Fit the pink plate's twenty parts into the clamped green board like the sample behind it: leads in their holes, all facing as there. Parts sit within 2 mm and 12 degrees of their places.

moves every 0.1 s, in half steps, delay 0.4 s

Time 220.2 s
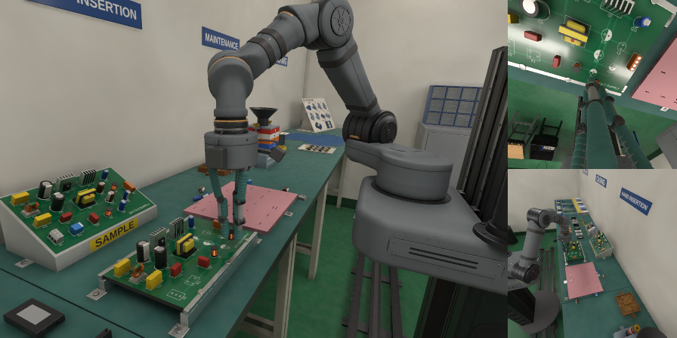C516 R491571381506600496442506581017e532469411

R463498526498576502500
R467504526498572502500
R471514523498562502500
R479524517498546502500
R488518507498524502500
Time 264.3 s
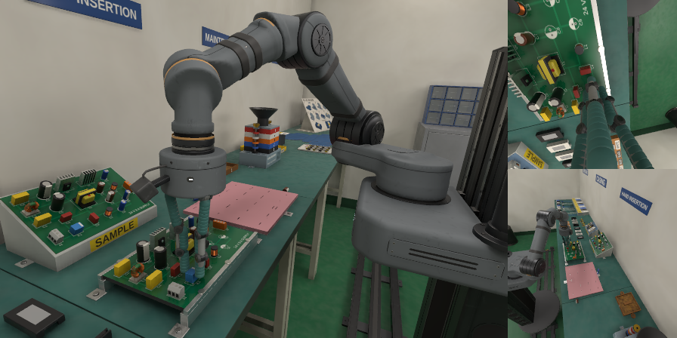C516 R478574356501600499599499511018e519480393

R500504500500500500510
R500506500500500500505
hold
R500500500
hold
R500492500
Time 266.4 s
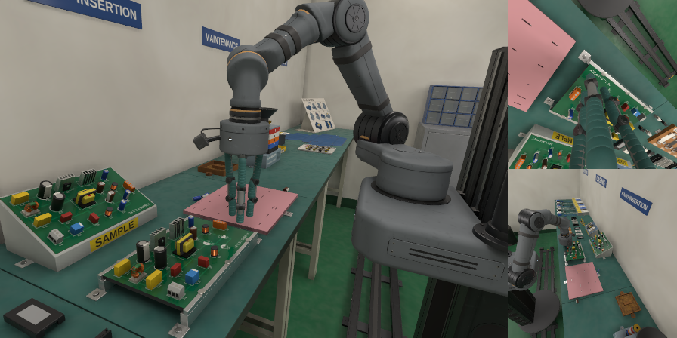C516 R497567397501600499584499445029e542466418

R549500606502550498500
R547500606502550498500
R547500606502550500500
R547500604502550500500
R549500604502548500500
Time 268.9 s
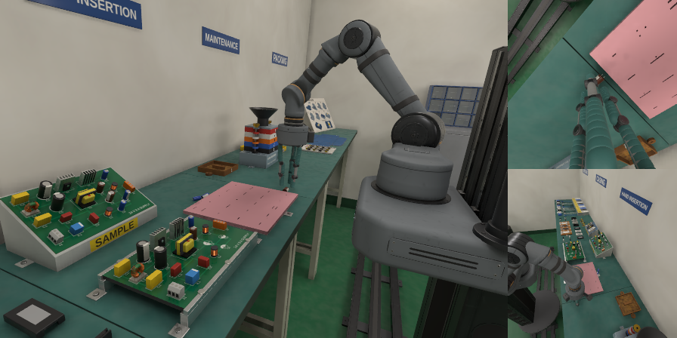C516 R532581488501600500460500408029e568468459

hold
hold
R500498500500500500487
hold
R500500500
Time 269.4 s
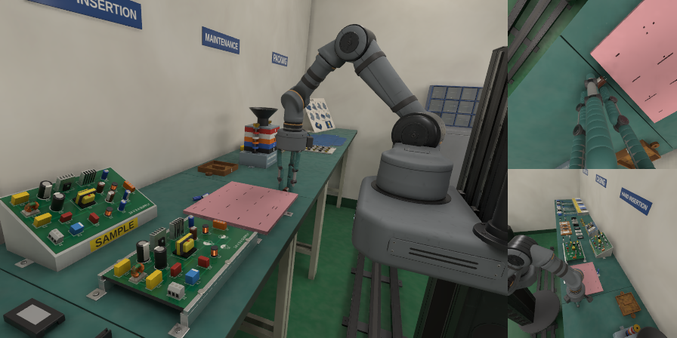C516 R531584488500600500460500408029e566470461

hold
hold
hold
R500494500
R500484500
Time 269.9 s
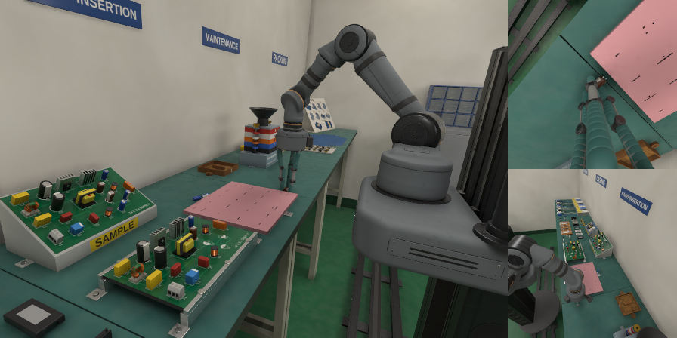C516 R531584488500600500460500408019e566470461

R500468500
R500454496500494498500
R495450478498474496500
R488456459496452492500
R483474445494436490500
R483492441491430488500
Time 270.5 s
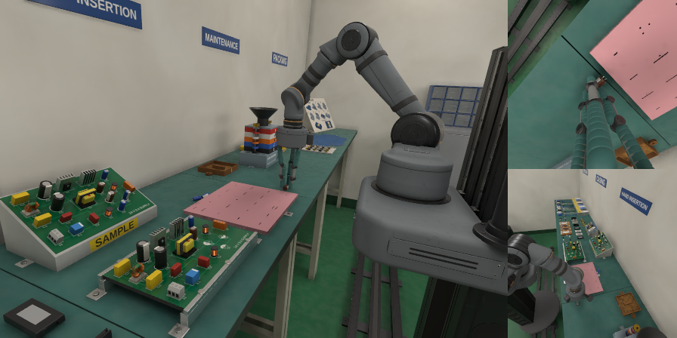C516 R531580488500600500460500408019e567468460

R485500439489428488500
R483500439488428491500
R483500439486428491500
R485500439484430493500
R485500439482430493500
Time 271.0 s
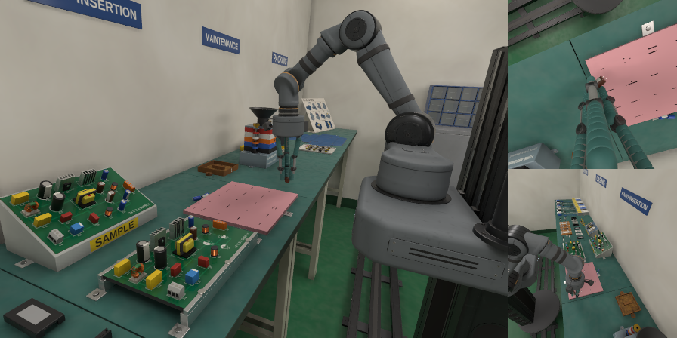C516 R529571477508600497504497400019e565464454

R485500439480430493500e467508484
R483502439480430495500e463514484
R483500441478430495500
R483500441476430497500
R483500439474432497500
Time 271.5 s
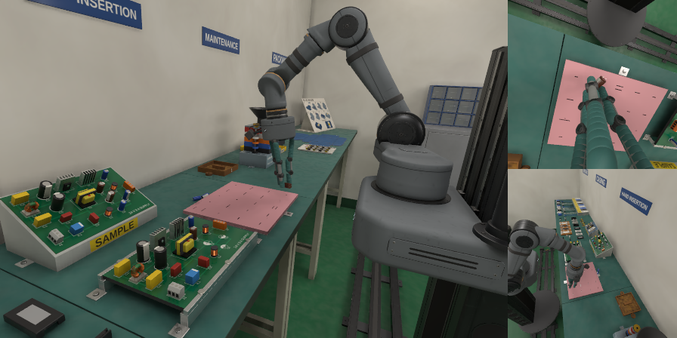C516 R525571460519598493565482426019e555463449

R485500439472432497500
R485500441472432497500
R483500441470434497500
R483500439468434500500
R483500439466434502500
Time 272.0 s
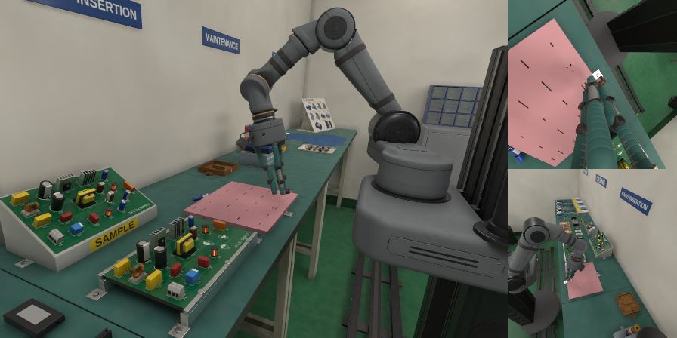C516 R521571444530595489594469486019e545466444

R485500441466436502500
R485498441464436502500
R483498441464436502500
R483500439462438502500e463526474
R483500439460440502500e463526474
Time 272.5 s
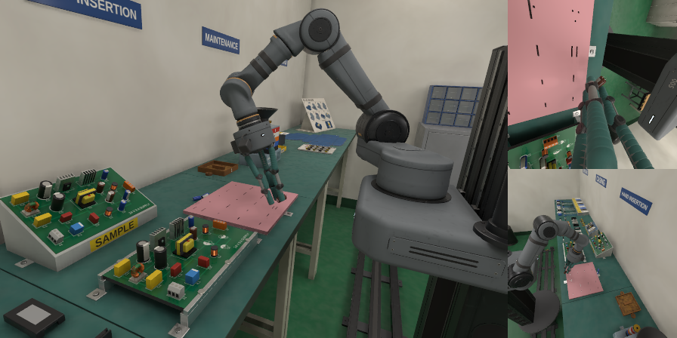C516 R517571427540590484581473553019e534468437

R485500441458440504500
R485500441456440504500
R485500441456440504500
R485498439454442506500
R483498439452444506500
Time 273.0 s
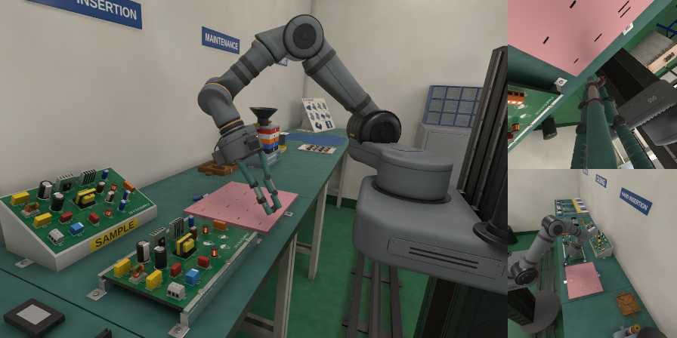C516 R512571411550584480536501593019e523474430

R483500441452444506500
R483500441450446508500
R485500441450448508500
R485500441448448508500
R481504443450452508500
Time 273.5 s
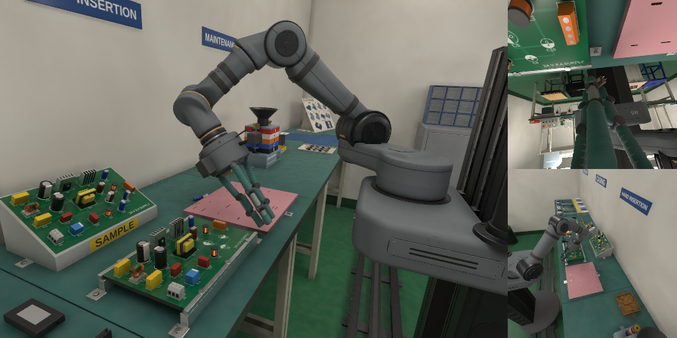C516 R508570394560577476482541589019e511479421

R480518459460464506500
R481526477472476505500
R484520493486488503500
R486506501496496504500
R490498504505500512500
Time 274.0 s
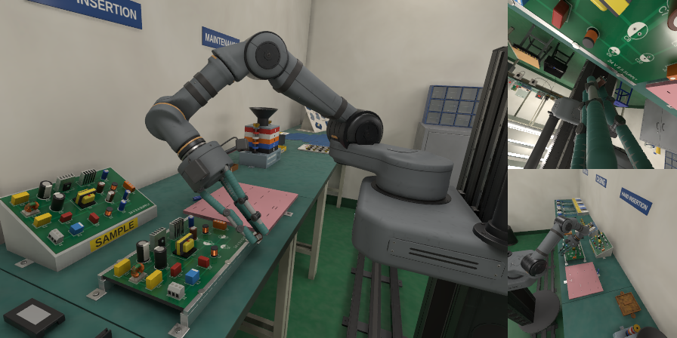C516 R504570378568569473444571543019e501486411

R494494504509502522500
R496494504511500527500
R494494504514500531500
R494496502516500535500e570452499
R494498502518500537500
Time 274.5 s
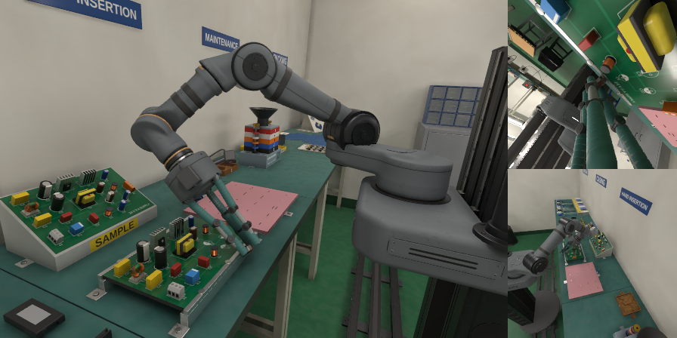C516 R500574375568569473437573527019e497490409

R496500502518500539500
R498502502518500541500
R498502502518500543500
R498502502518500539500
R498500500511500523500
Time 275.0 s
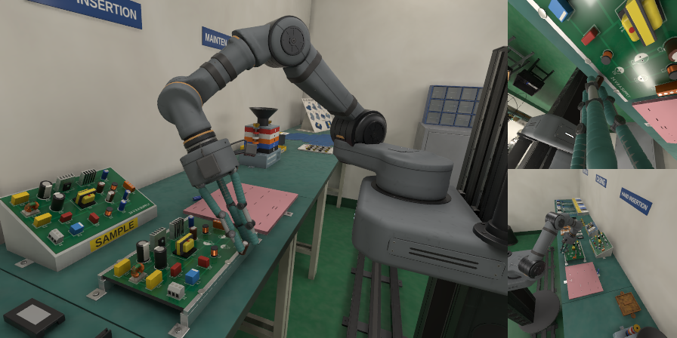C516 R499573376543589484418546535019e514477409

hold
hold
R498502500500500500500
hold
hold
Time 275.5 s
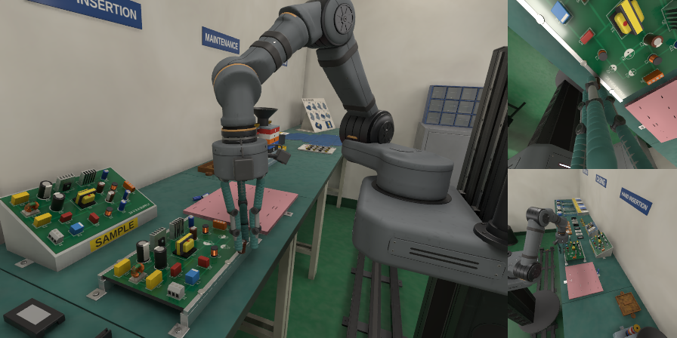C516 R499573376509600498408509539019e532468407

R502498500
R502492500
R488482505498498498500
R467476514498492496500
R435480529498486494500
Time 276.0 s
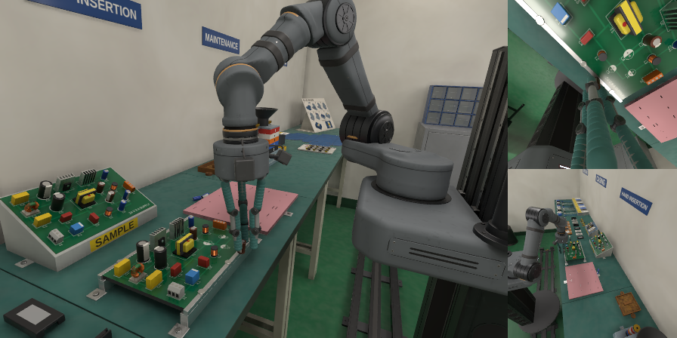C516 R499574376509600498408509539019e533468406

R414490538498482492500e432528511
R427508532498484492500e438536507
R455522520498490496500
R480518509
hold
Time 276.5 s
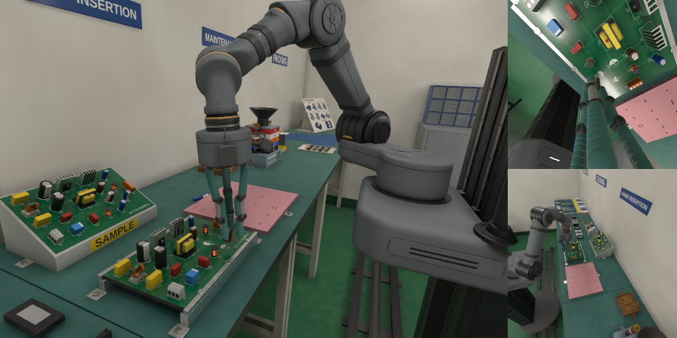C516 R489569380513599497406513532019e528468408

hold
hold
R500502500500498500500
R500504500
R500506500
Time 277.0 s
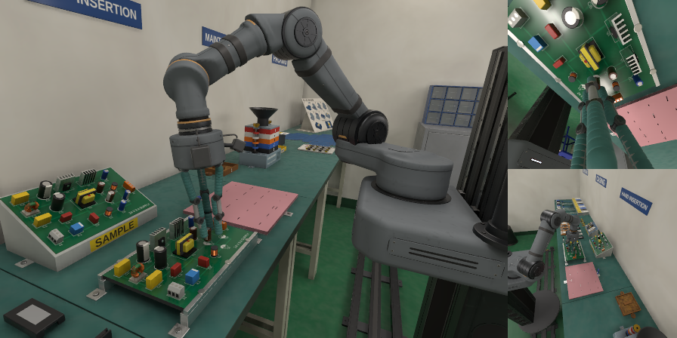C516 R480572384516599497405516526019e517475409

hold
R500504500
R500506500
hold
hold
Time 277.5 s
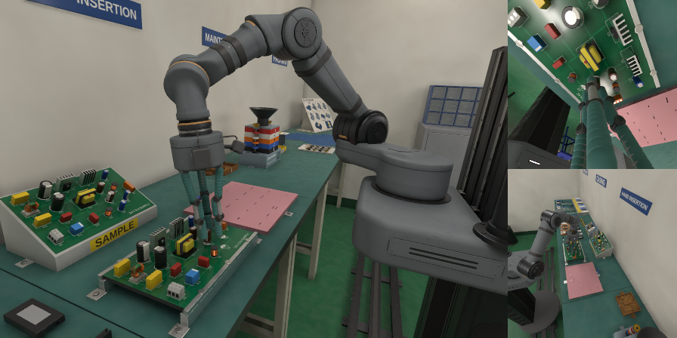C516 R480573384516599497404516525019e517475409

hold
R500502500
R500504500500500500506
hold
hold
hold
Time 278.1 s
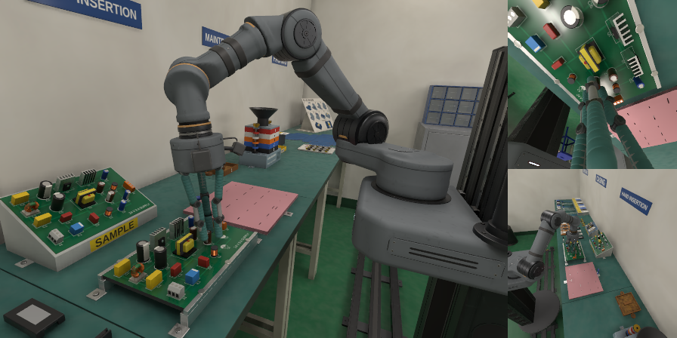C516 R480574384516599497405516525019e517475409

R500498500
R500490500
R500480502500502500500
R497472512502510500500
R491470530504524500500
R481480559508546502500
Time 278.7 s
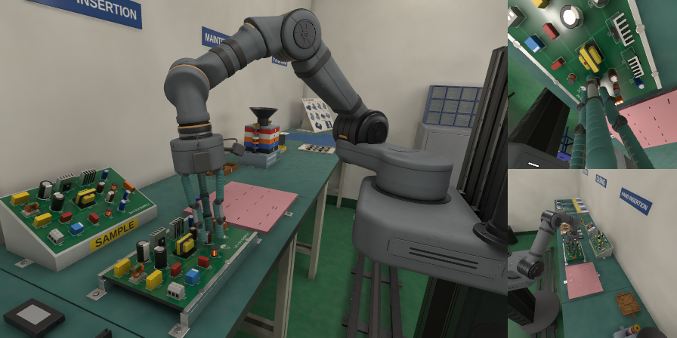C516 R480574384516599497405516525025e517475409

R474492585510566502500
R471500598510574502500
R471502598510576504496
R473500595510576504500
R473500595510574504500
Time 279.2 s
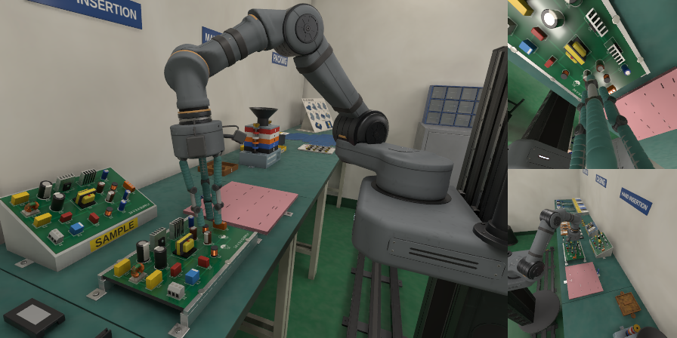C516 R478568390514599497411514543025e519472413

R471500596508574504500
R471500596508576504500e496516546
R471500596508576506500e498522546
R471500596506576506500e492518546
R473500595504576506500e488516547
